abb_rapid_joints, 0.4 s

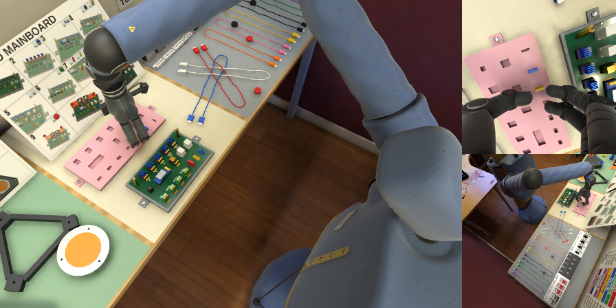R joints 127 12 -120 93 -67 37 9, 773 26 779, -5 0 -100, -93 36 5, 21, tips 0 -23 159, 15 20 160, -15 20 160. Torso joints 320. Base. Camera 233 352 1618, 27 -44 -85, -83 -56 3
MoveAbsJ [126.6,11.8,-120.4,92.8,-67.1,37.4,9.1], vmax, fine, tool0;
g_MoveTo 20.5;
Set_thumb [0.0,-22.6,158.9];
Set_index [15.2,20.4,160.3];
Set_middle [-15.2,20.5,159.9];
Set_torso [320.4];
Set_base [0.0,0.0,0.0];

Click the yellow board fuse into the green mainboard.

MoveAbsJ [125.8,11.6,-120.4,93.0,-67.1,36.4,10.0], vmax, fine, tool0;
g_MoveTo 20.4;
Set_thumb [0.0,-22.9,159.6];
Set_index [15.2,20.1,160.2];
Set_middle [-15.2,20.2,159.8];
